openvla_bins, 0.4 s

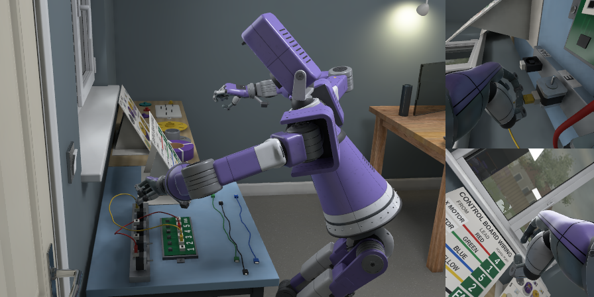R -19 -182 2108, -70 57 44, -71 -51 -48, 14, tips 17 27 106, 17 67 108, 7 43 74, -10 40 66. L -307 182 1752, -85 53 9, 13 37 -92, 0, tips 18 -41 106, 22 -51 106, 7 -44 71, -10 -40 63. Base. Camera 843, 3 -95 -32

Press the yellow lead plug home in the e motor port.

128 128 128 128 128 128 37 128 128 128 128 128 128 128 128 128 128 128 128 128 128 128 128 128 128 0 128 128 128 128 128 128 128 128 125 128 128 126 128 128 128
